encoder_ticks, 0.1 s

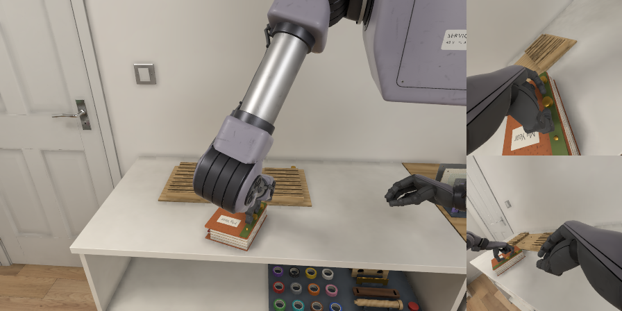R joints -35 -5 117 70 -66 -31, 212 -17 194, -19 83 -53, 92 34 20, 4, tips 15 37 125, 21 57 125, 5 57 125, -12 57 122, -30 58 110. L joints -40 19 101 13 -24 6, 219 366 59, 0 -2 -100, -100 1 0, 18, tips 16 -23 109, 23 -69 110, 5 -43 74, -11 -40 65, -27 -37 59. Torso joints 753. Base. Camera -559 207 690, 85 24 -46, 26 -97 -2
1646,1993,3379,2850,1298,1692,4,15,37,125,21,57,125,5,57,125,-12,57,122,-30,58,110,1592,2260,3202,2194,1773,2122,18,16,-23,109,23,-69,110,5,-43,74,-11,-40,65,-27,-37,59,753,0,0,2048

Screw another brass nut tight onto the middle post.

1646,1993,3379,2850,1299,1692,4,15,37,125,21,57,125,5,56,125,-12,57,122,-31,58,110,1598,2187,3157,1845,1763,2539,18,16,-23,109,23,-70,110,5,-43,74,-12,-40,65,-27,-37,59,753,0,0,2048
